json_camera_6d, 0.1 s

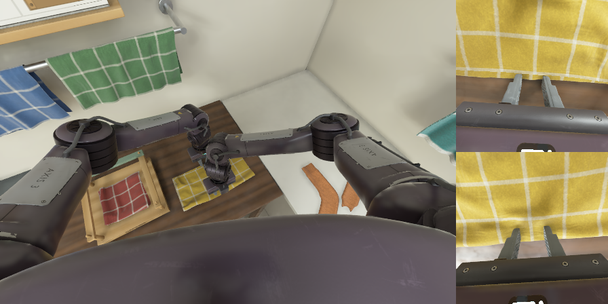R -31 153 757, 0 50 87, 88 -40 23, 38. L -100 41 822, 0 50 87, -88 41 -23, 33. Base. Head -8 60. Camera 1527, 0 -50 -87
{"right": {"position": [-0.031, 0.153, 0.757], "rotation": [-0.466, -0.769, 0.438, 0.885, -0.403, 0.234], "gripper": 0.038}, "left": {"position": [-0.100, 0.041, 0.822], "rotation": [0.468, 0.766, -0.440, -0.884, 0.407, -0.231], "gripper": 0.033}, "base": [0.000, 0.000, 0.000], "head": [-0.138, 1.049]}

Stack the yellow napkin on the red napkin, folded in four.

{"right": {"position": [-0.031, 0.154, 0.760], "rotation": [-0.466, -0.767, 0.441, 0.885, -0.402, 0.235], "gripper": 0.035}, "left": {"position": [-0.100, 0.044, 0.824], "rotation": [0.468, 0.766, -0.441, -0.884, 0.407, -0.231], "gripper": 0.030}, "base": [0.000, 0.000, 0.000], "head": [-0.138, 1.049]}
